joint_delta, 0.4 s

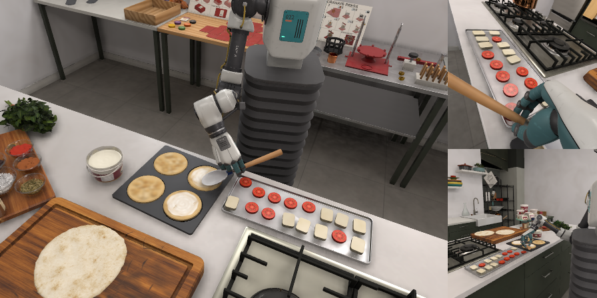R joints 14 5 106 35 -90 -7, 475 -145 53, -15 32 -94, 91 41 0, 11, tips 16 32 124, 25 58 126, 7 58 125, -10 43 56, -22 42 51. Torso joints 449. Base. Camera 1224 -161 758, -77 -4 -64, -10 99 6

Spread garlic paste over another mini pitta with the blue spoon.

R425511595508489522489t503524491i497486495m498491496r500500500l501499500 B500500500
